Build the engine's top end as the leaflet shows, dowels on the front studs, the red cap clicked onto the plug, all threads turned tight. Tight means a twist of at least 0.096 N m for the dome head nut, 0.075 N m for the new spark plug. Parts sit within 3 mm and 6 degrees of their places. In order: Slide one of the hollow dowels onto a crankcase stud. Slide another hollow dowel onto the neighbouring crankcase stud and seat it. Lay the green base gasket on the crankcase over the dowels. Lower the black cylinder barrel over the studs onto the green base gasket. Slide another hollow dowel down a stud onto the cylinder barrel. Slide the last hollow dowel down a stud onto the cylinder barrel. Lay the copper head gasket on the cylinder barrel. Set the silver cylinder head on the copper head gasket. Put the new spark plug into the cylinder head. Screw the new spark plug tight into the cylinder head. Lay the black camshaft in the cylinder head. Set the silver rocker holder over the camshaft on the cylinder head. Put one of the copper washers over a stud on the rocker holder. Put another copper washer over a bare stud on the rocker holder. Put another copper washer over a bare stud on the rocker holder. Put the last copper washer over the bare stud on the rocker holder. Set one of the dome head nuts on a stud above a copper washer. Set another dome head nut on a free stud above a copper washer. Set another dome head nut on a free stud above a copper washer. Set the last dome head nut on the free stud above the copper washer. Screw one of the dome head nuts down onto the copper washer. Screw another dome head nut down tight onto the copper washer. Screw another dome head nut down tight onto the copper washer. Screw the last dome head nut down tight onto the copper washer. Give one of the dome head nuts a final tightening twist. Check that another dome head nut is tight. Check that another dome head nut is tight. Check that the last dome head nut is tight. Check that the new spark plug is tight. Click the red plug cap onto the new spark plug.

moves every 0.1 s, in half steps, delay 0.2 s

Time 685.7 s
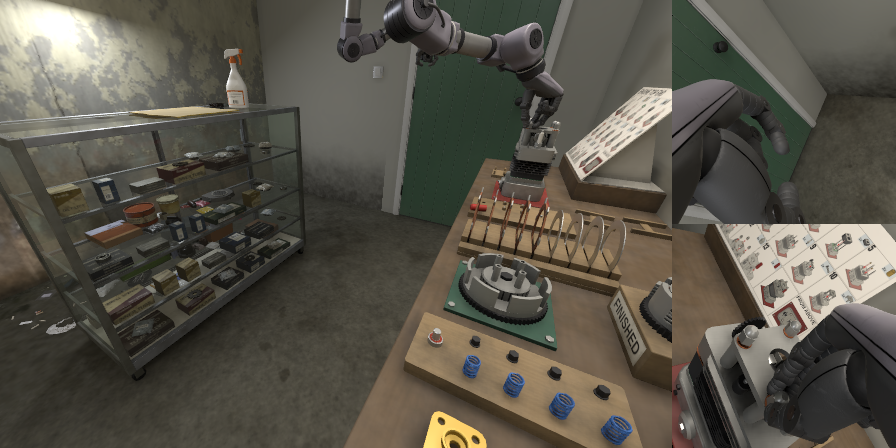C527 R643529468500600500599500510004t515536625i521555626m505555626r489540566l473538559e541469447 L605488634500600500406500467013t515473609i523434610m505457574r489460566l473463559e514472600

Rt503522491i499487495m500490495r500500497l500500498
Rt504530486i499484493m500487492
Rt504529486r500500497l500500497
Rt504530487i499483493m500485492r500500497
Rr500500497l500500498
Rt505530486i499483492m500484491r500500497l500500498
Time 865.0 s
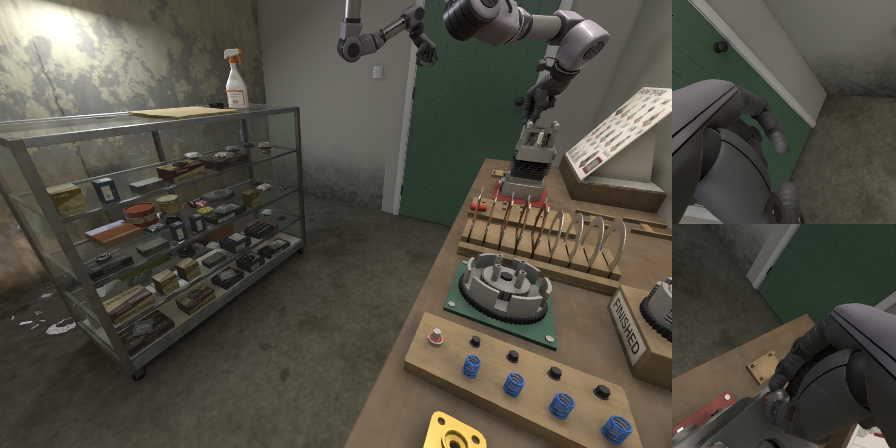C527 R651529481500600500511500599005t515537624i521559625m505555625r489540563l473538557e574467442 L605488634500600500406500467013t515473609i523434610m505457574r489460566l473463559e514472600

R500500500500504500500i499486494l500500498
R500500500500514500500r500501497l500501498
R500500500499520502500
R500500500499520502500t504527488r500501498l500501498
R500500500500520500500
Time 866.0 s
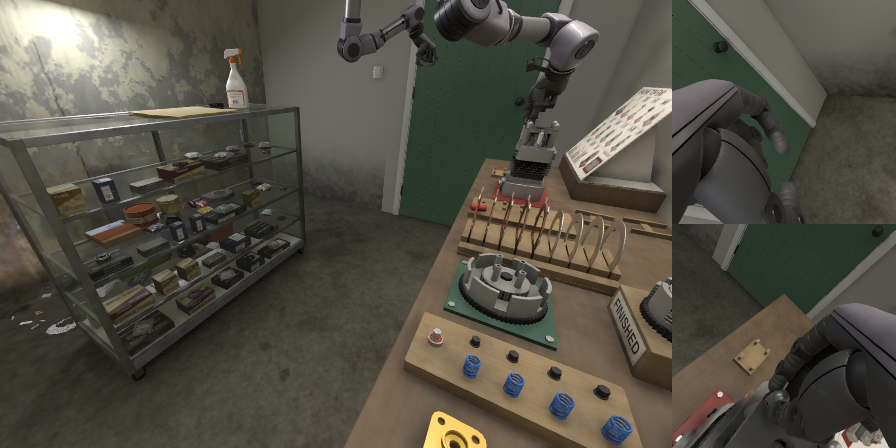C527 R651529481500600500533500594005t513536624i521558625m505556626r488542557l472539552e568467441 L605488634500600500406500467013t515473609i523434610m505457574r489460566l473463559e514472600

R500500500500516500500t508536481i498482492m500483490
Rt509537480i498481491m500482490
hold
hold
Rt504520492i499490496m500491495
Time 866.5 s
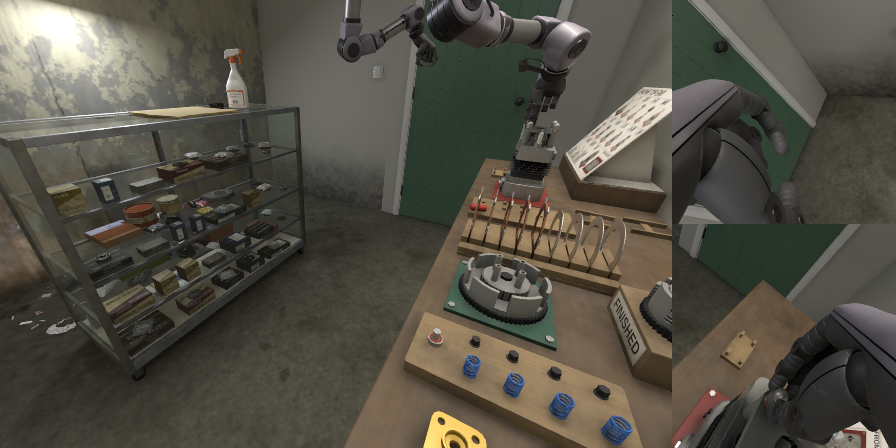C527 R651529481500600500548500588004t513537624i521558625m505554625r488543555l472540551e564468441 L605488634500600500406500467013t515473609i523434610m505457574r489460566l473463559e514472600

Rt499500500i500500501m500501500
R499500502500498500500i500501500
Rt500500499m500501500
Rt500500499i500501499
Rm500501500
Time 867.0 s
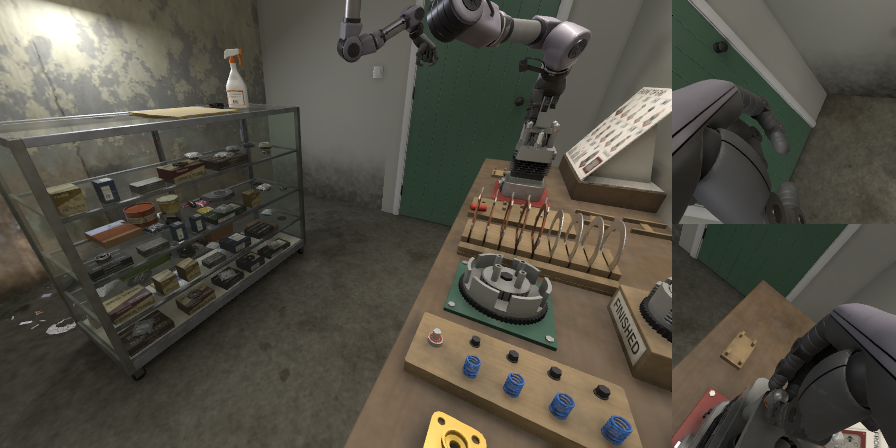C527 R651529481500600500547500588008t513535624i522560626m505555625r488543555l472540551e564468441 L605488634500600500406500467013t515473609i523434610m505457574r489460566l473463559e514472600

R500500500500496500500t500496500i500505500m500505500
Rt501492500i501508500m500512499r500498504l500499504
R500498500500496500500t502493500m500512499r500497506l501498505
Ri500503500m500506500r500498507l501498506
Rt501499501i500499501r500499506l500499504
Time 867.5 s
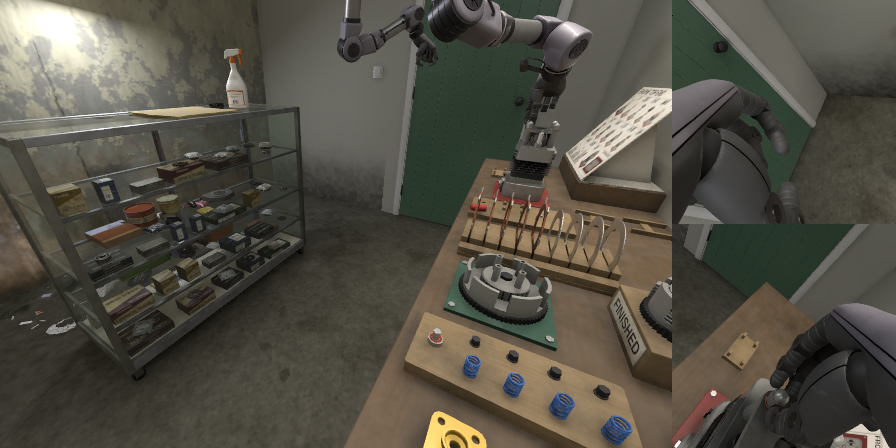C527 R651529481500600500545500589021t513529624i522566625m505564625r488542558l473539553e565468441 L605488634500600500406500467013t515473609i523434610m505457574r489460566l473463559e514472600

Rr500499504l500500503
R500500500500498500500i500499500m500499500r500499503l500500502
R500500500500478500500t500501500
R500500500500462500500r500500501
R502498501500472500500
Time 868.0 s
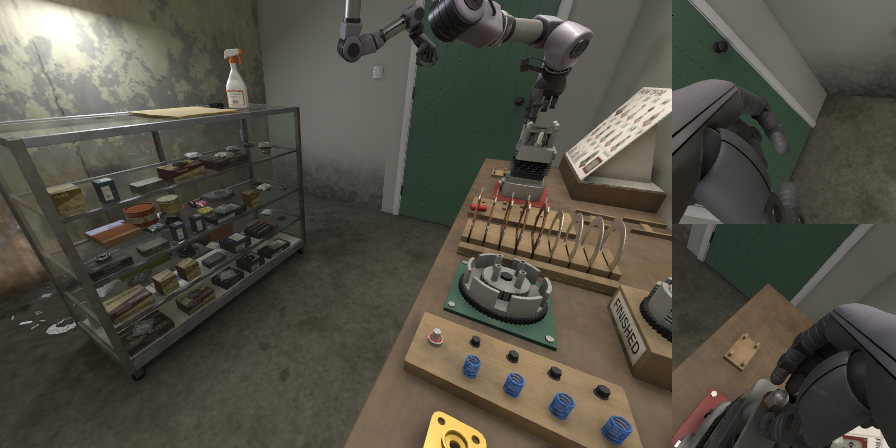C527 R651529481500600500541500591025t515527625i522566625m505567625r489540565l473538559e567468441 L605488634500600500406500467013t515473609i523434610m505457574r489460566l473463559e514472600

R500500500
hold
hold
R500500500500500500500t500502500i500499500m500499500
Rt500505500i500496500m500496500
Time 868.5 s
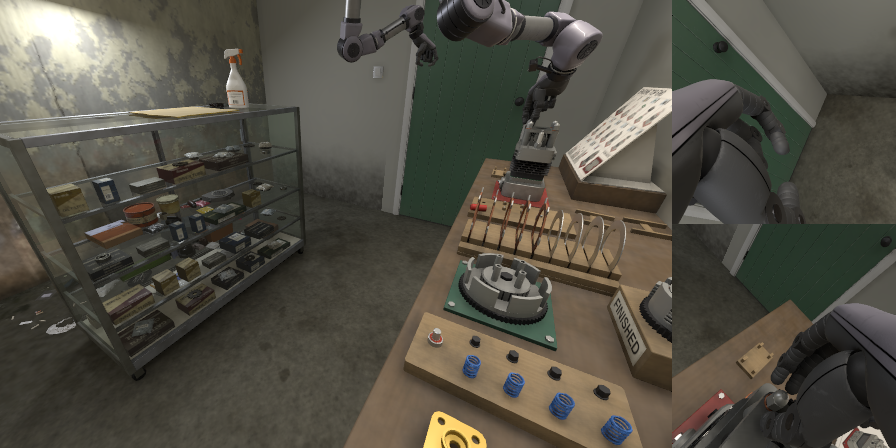C527 R651529481500600500526500597024t515527624i522567625m505567625r489540566l473538559e570467441 L605488634500600500406500467013t515473609i523434610m505457574r489460566l473463559e514472600

Rt500505500
Rt500505500i500496500m500496500
Rt500505500i500496500m500496500
Rt500504500i500496500m500496500
Rt500500499i500495500m500496500
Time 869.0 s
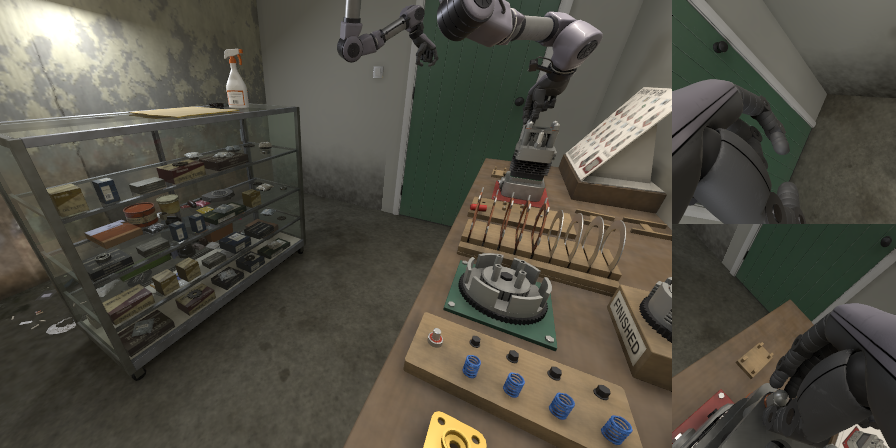C527 R651529481500600500526500597013t515533625i522562625m505561625r489540566l473538559e570467441 L605488634500600500406500467013t515473609i523434610m505457574r489460566l473463559e514472600

Rt500499500i500495500m500496500
Ri500501500m500495500
Rm500495500
Rt501509497i500494498m500498498
Rt502521492i499487496m500493495r500500497l500500498
Rm500493495
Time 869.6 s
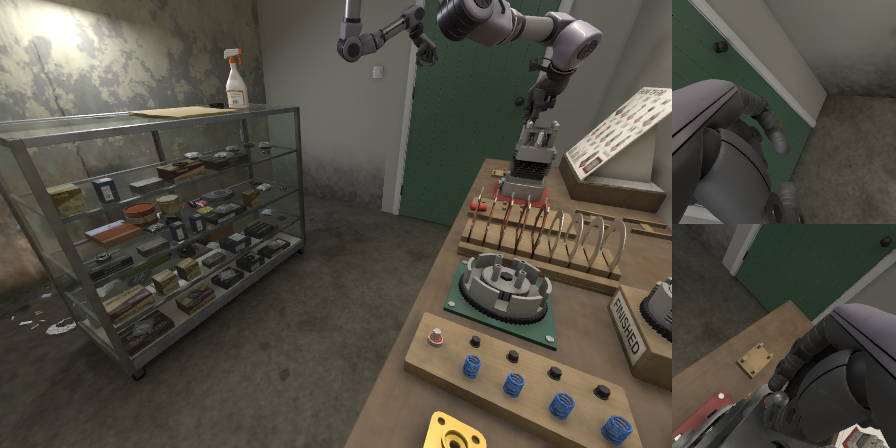C527 R651529481500600500526500597010t515533625i522560626m505555626r489540566l473538559e570467441 L605488634500600500406500467013t515473609i523434610m505457574r489460566l473463559e514472600

Rt503521492i499487495m500491495r500500497l500500497
Rt503524490i499485494m500490495r500500497
Rt504526489i499484494m500489495r500500497l500500498
Rr500500497l500500498
Rr500501497l500500498
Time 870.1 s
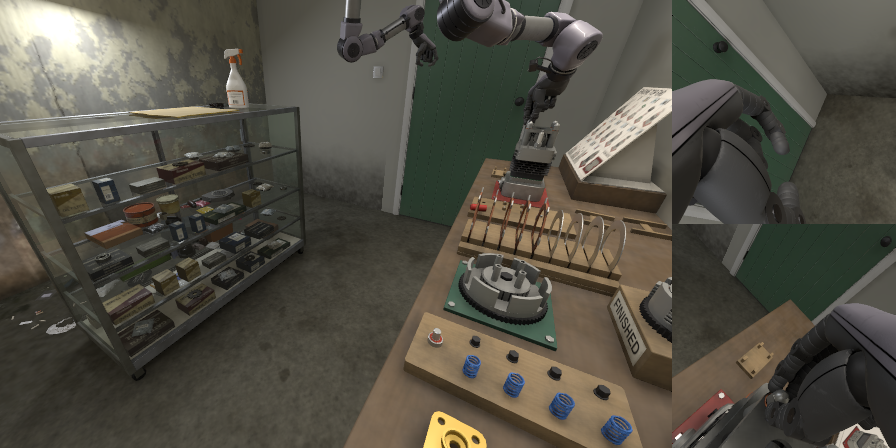C527 R651529481500600500526500597006t514536624i521558625m505555624r489540562l473538556e570467441 L605488634500600500406500467013t515473609i523434610m505457574r489460566l473463559e514472600

R500500500500508500500l500500498
R500500500500516500500
R500500500500520500500r500501498l500501498
R500500500500522500500
R500500500498522499500
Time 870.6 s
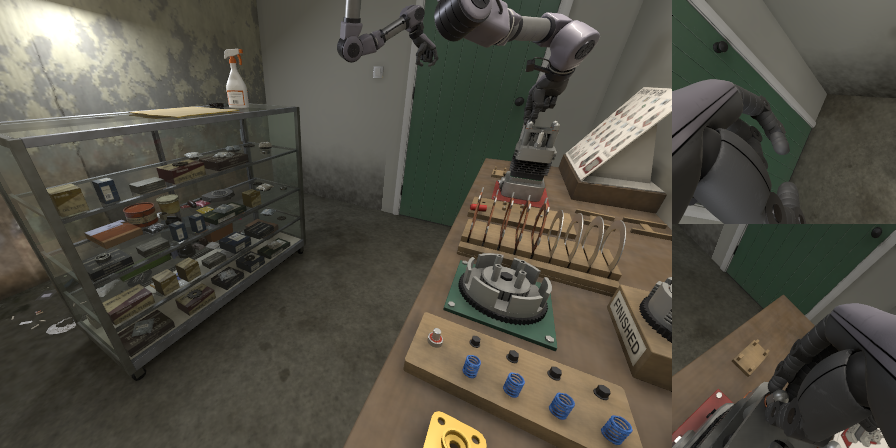C527 R651529481500600500533500594005t514536624i521558626m505554624r488541558l473538553e568467441 L605488634500600500406500467013t515473609i523434610m505457574r489460566l473463559e514472600

R500500500498518499500r500501499l500501499
R500500500500512500500
hold
hold
Rt505520492i499488495m500493496l500501499
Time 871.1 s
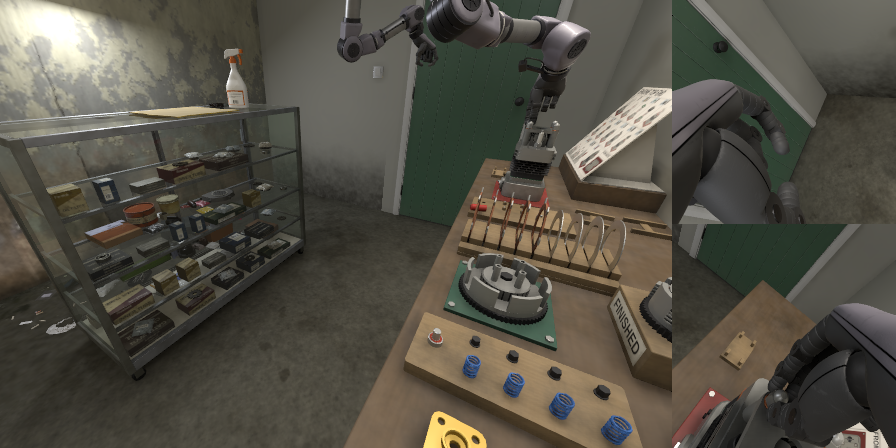C527 R651529481500600500548500588005t513536624i521558626m505554624r488542556l472539552e564468441 L605488634500600500406500467013t515473609i523434610m505457574r489460566l473463559e514472600

R500500500499498502500t502507498i500496499m500498499l500501500
Rt500499500i500501500m500501500l500499500
Rl500499501
Ri500501500m500501500
R500500500500498500500t500499500m500501500
R499500502500496500500t500497500i500503500m500503500
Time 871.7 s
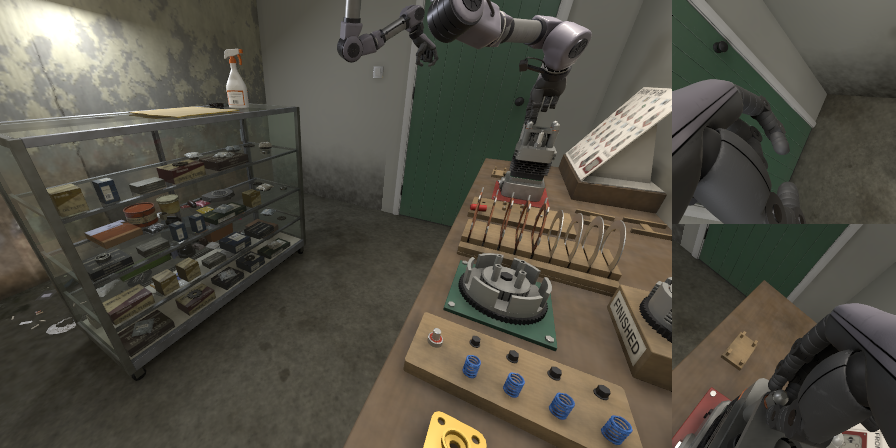C527 R651529481499600500547500588009t513534624i522559626m505556625r488542556l473539552e565468442 L605488634500600500406500467013t515473609i523434610m505457574r489460566l473463559e514472600

R500500500500496500500t501493500i501507499m500509500r500499503l500499502
Ri501507499m500510500r500499505l500499504
R500500500500498500500t502496501r500499505l500499505
Rt501499500i500501500r500499506l500499505
Rr500499505
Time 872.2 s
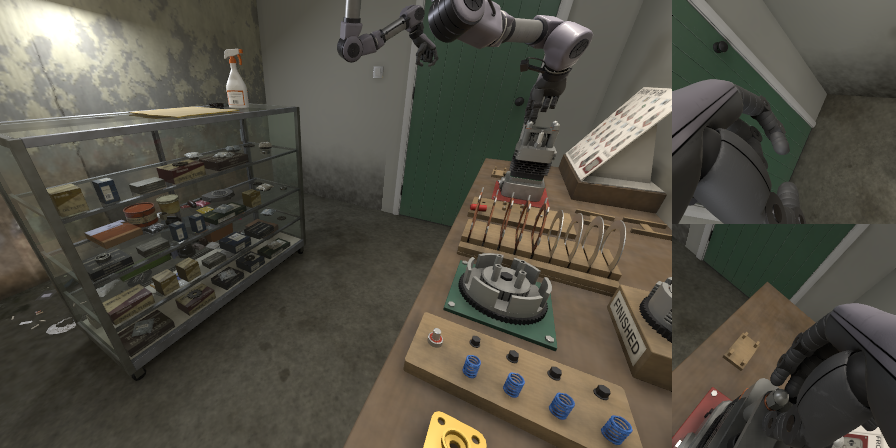C527 R651529481499600500545500589023t514527624i522566625m505565625r488541560l473538555e565468442 L605488634500600500406500467013t515473609i523434610m505457574r489460566l473463559e514472600

R500500500500496500500m500500501l500500502
R500500500501478498500
R500498500501462498500r500500501
R500498500500470500500
hold
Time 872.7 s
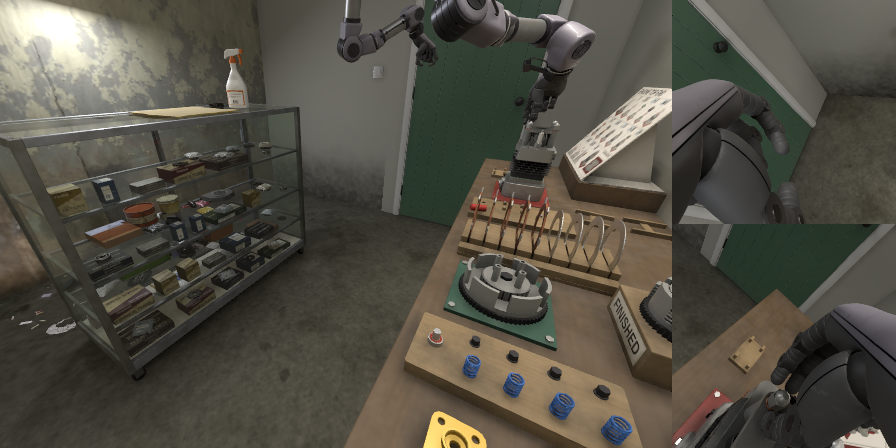C527 R651529481500600500534500594024t515527624i522566625m505567626r489540565l473538559e567468441 L605488634500600500406500467013t515473609i523434610m505457574r489460566l473463559e514472600

hold
hold
Rt500501500m500498499
Rt500504500i500496500m500494499
Rm500495500
Rt500504500i500496500m500496500
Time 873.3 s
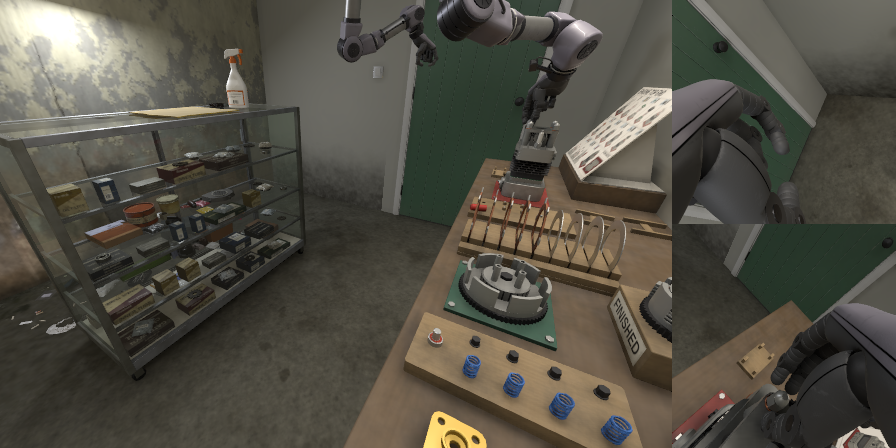C527 R651529481500600500525500597023t515528624i522566625m505566625r489540566l473538559e570467441 L605488634500600500406500467013t515473609i523434610m505457574r489460566l473463559e514472600

Rt500503500i500496500m500496500
Rt500503500i500496500m500495500
Rt500503500i500496500
Rt500503500i500496500m500495500
Rt501500500i500499500m500499500
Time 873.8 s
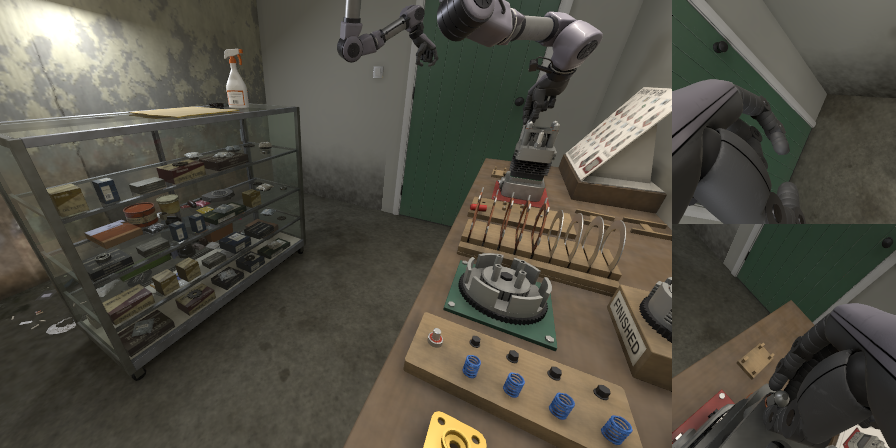C527 R651529481500600500525500597011t515533624i522560625m505558625r489540566l473538559e570467441 L605488634500600500406500467013t515473609i523434610m505457574r489460566l473463559e514472600

Rt502514495i499493497m500493496r500500499l500500499
Rt503528487i499486494m500487492r500500497l500500497
Rt505537480i498481491m500483489
Rt505535482m500483491r500500497
Rt505535482m500482490r500500497l500500498
Rl500500498
Rr500500497l500500498
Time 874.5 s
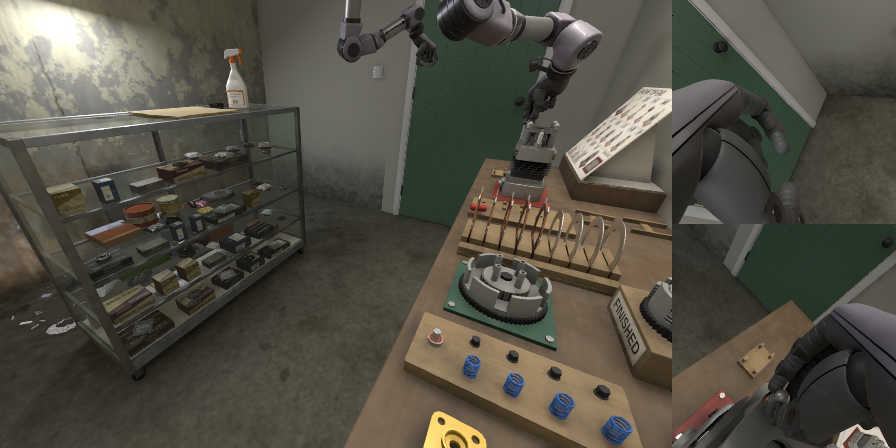C527 R651529481500600500525500597005t515536623i521557625m505556625r489540562l473538556e570467441 L605488634500600500406500467013t515473609i523434610m505457574r489460566l473463559e514472600

Rl500501498
Rr500501497l500501498
R502498501500506500500
R502500501500514500500r500501498l500501498
R502500501500516500500
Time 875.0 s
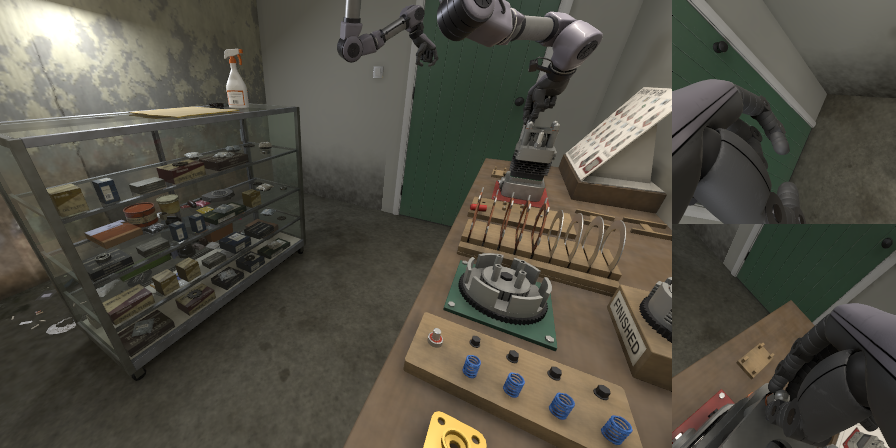C527 R651529481500600500526500597005t514536623i521557625m505556625r488541558l473539553e570467441 L605488634500600500406500467013t515473609i523434610m505457574r489460566l473463559e514472600

R502498501500516500500r500501499
R502498501500516500500
R502500501498516499500
R502500501497516501500
R502498501499516502500
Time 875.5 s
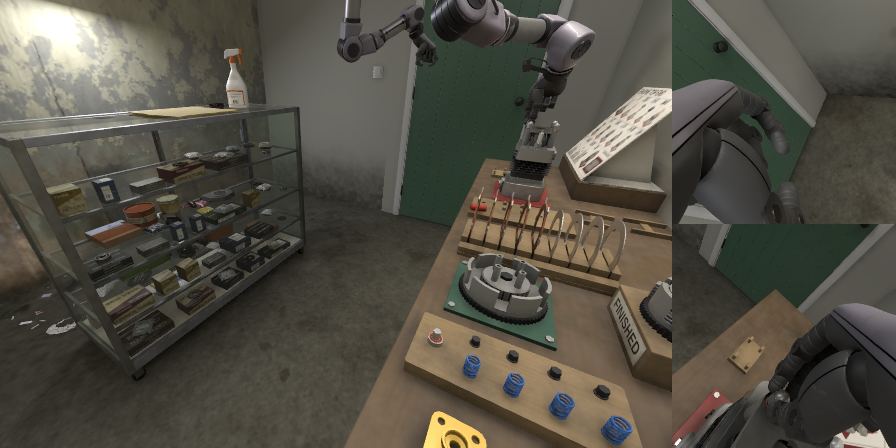C527 R651529481500600501539499592005t513536623i521557624m505556625r488542556l472539551e566468441 L605488634500600500406500467013t515473609i523434610m505457574r489460566l473463559e514472600

R502498501500510500500
Rt509535481r500501499l500501500
hold
hold
Rt505519493i499491497m500490495
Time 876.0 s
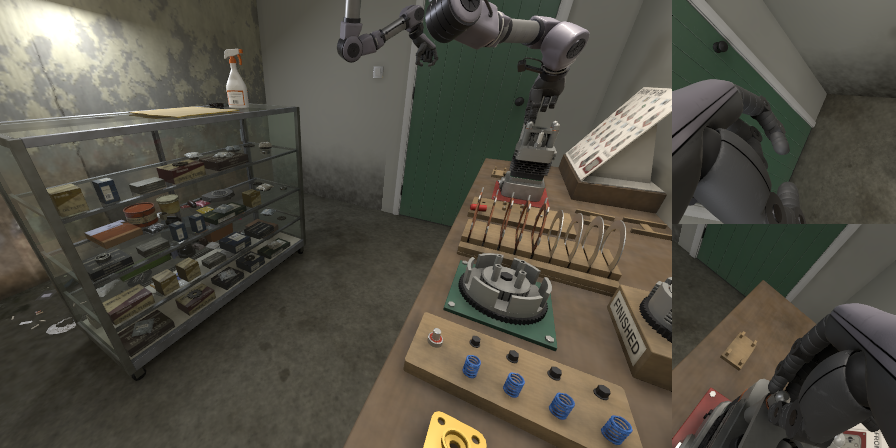C527 R651529481500600500547500588005t512536623i521557624m505556625r488543556l472540551e564468442 L605488634500600500406500467013t515473609i523434610m505457574r489460566l473463559e514472600

Rt499500500i500499500m500499500r500499501l500499500
R502500501i500501500m500501500
R502500501500498500500t499500500
Rt500501499i500501499m500502499
Rt500500499i500501500m500502500
R500500500500498500500t501496499i500505500m500505500
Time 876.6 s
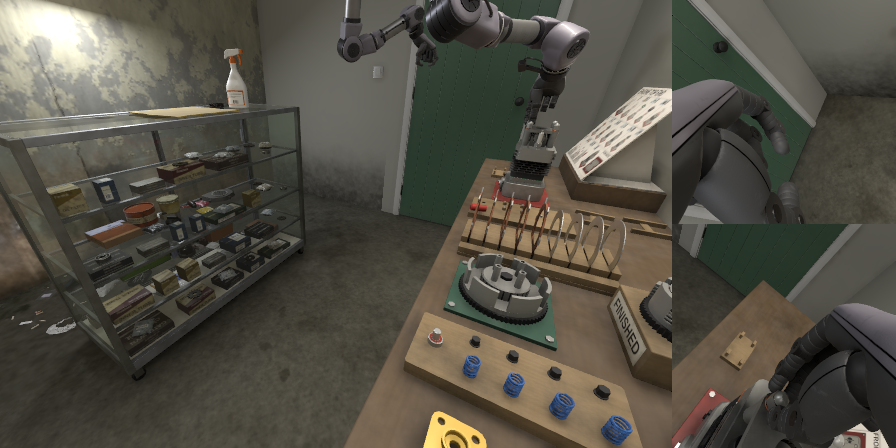C527 R651529481500600500547500588010t511533624i521559625m505557625r488542556l472539551e564468442 L605488634500600500406500467013t515473609i523434610m505457574r489460566l473463559e514472600

R500500500500496500500t502493500i501508501m500508501r500499504l500499504
R500500500500496500500t503494501r500498506
Rt502497501i500503500r500498507l500499505
Rr500499505l500499505
Rr500500503
